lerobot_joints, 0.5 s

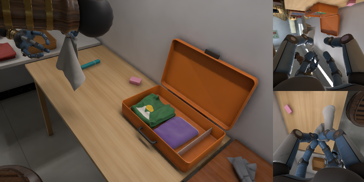R joints 21 82 -85 111 72 -96 -50, 619 57 429, 21 2 -98, -73 67 -14, 7, tips 0 -15 174, 15 -2 174, -1 12 173, -13 -1 173. L joints 106 57 -121 105 140 -45 -147, 540 293 267, 49 -86 -16, 55 45 -70, 51, tips 0 35 178, 35 0 178, 0 -35 178, -35 0 178. Torso joints 496. Base. Camera 249 -861 850, 52 59 -61, 79 -61 8
{"right_j1.pos": 20.8, "right_j2.pos": 82.3, "right_j3.pos": -85.0, "right_j4.pos": 110.7, "right_j5.pos": 72.4, "right_j6.pos": -96.0, "right_j7.pos": -50.4, "right_grip.pos": 4, "right_thumb_x.pos": 0.0, "right_thumb_y.pos": -14.8, "right_thumb_z.pos": 174.1, "right_index_x.pos": 15.5, "right_index_y.pos": -2.1, "right_index_z.pos": 173.8, "right_middle_x.pos": -0.5, "right_middle_y.pos": 11.7, "right_middle_z.pos": 173.3, "right_ring_x.pos": -12.8, "right_ring_y.pos": -0.5, "right_ring_z.pos": 173.4, "left_j1.pos": 106.1, "left_j2.pos": 56.9, "left_j3.pos": -120.6, "left_j4.pos": 105.4, "left_j5.pos": 140.4, "left_j6.pos": -45.1, "left_j7.pos": -147.2, "left_grip.pos": 26, "left_thumb_x.pos": 0.0, "left_thumb_y.pos": 35.4, "left_thumb_z.pos": 178.4, "left_index_x.pos": 34.9, "left_index_y.pos": 0.1, "left_index_z.pos": 177.9, "left_middle_x.pos": 0.2, "left_middle_y.pos": -35.0, "left_middle_z.pos": 177.7, "left_ring_x.pos": -35.0, "left_ring_y.pos": 0.1, "left_ring_z.pos": 177.9, "t1.pos": 496.3, "forward.pos": 0.0, "left.pos": 0.0, "turn_left.pos": 0.0}

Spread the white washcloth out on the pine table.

{"right_j1.pos": 22.6, "right_j2.pos": 82.4, "right_j3.pos": -84.9, "right_j4.pos": 110.7, "right_j5.pos": 73.3, "right_j6.pos": -92.6, "right_j7.pos": -66.5, "right_grip.pos": 0, "right_thumb_x.pos": 0.0, "right_thumb_y.pos": -2.6, "right_thumb_z.pos": 166.3, "right_index_x.pos": -6.8, "right_index_y.pos": 0.3, "right_index_z.pos": 159.4, "right_middle_x.pos": 0.0, "right_middle_y.pos": -8.4, "right_middle_z.pos": 159.5, "right_ring_x.pos": 6.8, "right_ring_y.pos": -0.3, "right_ring_z.pos": 159.3, "left_j1.pos": 102.0, "left_j2.pos": 53.1, "left_j3.pos": -118.3, "left_j4.pos": 100.5, "left_j5.pos": 141.5, "left_j6.pos": -49.9, "left_j7.pos": -149.0, "left_grip.pos": 19, "left_thumb_x.pos": 0.0, "left_thumb_y.pos": 30.9, "left_thumb_z.pos": 177.1, "left_index_x.pos": 29.3, "left_index_y.pos": 0.1, "left_index_z.pos": 176.3, "left_middle_x.pos": 0.2, "left_middle_y.pos": -29.6, "left_middle_z.pos": 176.2, "left_ring_x.pos": -29.3, "left_ring_y.pos": 0.1, "left_ring_z.pos": 176.3, "t1.pos": 495.4, "forward.pos": 0.0, "left.pos": 0.0, "turn_left.pos": 0.0}
